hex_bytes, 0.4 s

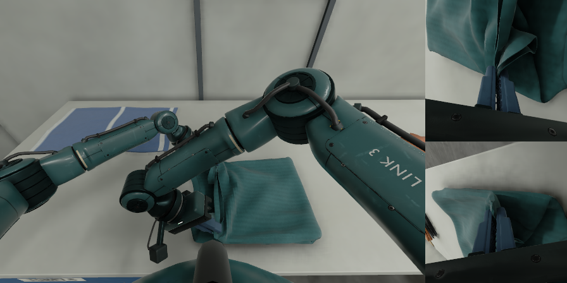R 5 453 193, 66 75 -1, -75 66 -1, 4. L 5 452 403, 65 76 -1, -75 65 11, 4. Base. Head 0 42. Camera 1335, 0 67 74, 100 0 0

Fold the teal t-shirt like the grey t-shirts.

7ED887849813803800FD17FE87E8478067F3701FBE800800800800800
